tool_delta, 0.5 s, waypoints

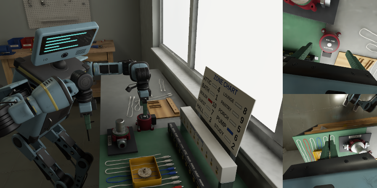R -246 512 853, 0 100 0, -25 0 97, 4. L -10 611 1194, 0 100 -1, -15 1 99, 110. Base. Camera 737, -1 40 92, 100 4 0

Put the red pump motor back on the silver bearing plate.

R500500500500500500496 L497499587500500500500 B500500500
